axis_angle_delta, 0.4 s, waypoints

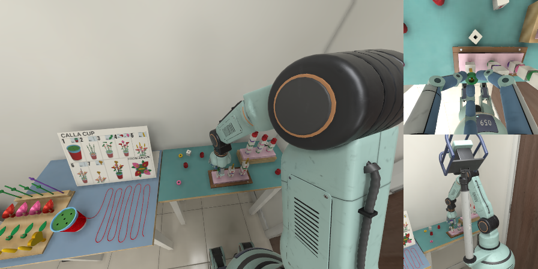R 389 63 911, 4 -6 -100, -50 -86 4, 21, tips 0 -17 147, 17 10 146, -17 9 147. Base. Camera 52 199 1523, 69 -9 -72, -13 -99 0

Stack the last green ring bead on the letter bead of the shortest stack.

position: 0.0 0.0 -3.4; rotation: 0.60 -0.70 -0.37 0.1; gripper: 0.7; thumb: 0.0 0.3 -0.1; index: -0.3 -0.1 -0.1; middle: 0.4 -0.1 -0.1
base: 0.0 0.0 0.0
